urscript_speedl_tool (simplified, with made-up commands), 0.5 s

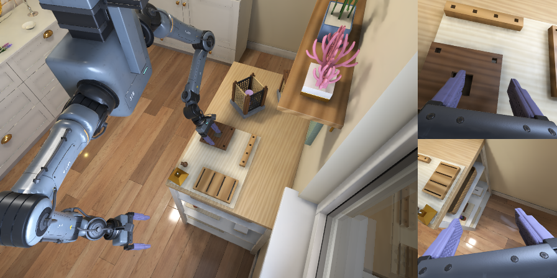R -253 982 215, 62 77 10, 15 1 -99, 94. L 14 1169 760, 56 79 -24, -40 0 -92, 76. Base. Camera 2045, -1 84 54, 100 2 0

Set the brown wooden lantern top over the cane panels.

right: speedl(in_tool([0.000, 0.000, 0.000, 0.00, 0.00, 0.00]), a=5)
right: rq_move(0)
left: speedl(in_tool([-0.036, 0.000, 0.043, 0.00, 0.00, 0.00]), a=5)
left: rq_move(49)
set_base([0.000, 0.000, 0.000])
